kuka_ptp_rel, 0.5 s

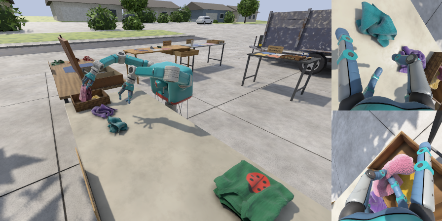R joints 108 57 -96 72 -97 51 46, 724 -286 170, 69 0 -73, -73 1 -69, 4, tips 0 -7 123, 85 0 118, 0 10 121, -83 0 119. L joints 113 57 -87 105 -95 75 74, 548 156 162, 49 0 -87, 87 0 49, 34, tips 0 24 123, 92 0 112, 0 -23 123, -92 0 112. Torso joints 299. Base. Camera 892 1174 640, -50 -72 -49, -82 58 -1

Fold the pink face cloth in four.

R: PTP_REL {A1 1.16, A2 -2.69, A3 1.62, A4 -7.27, A5 -4.52, A6 -4.88, A7 -0.77}
R: GRIP(0.3)
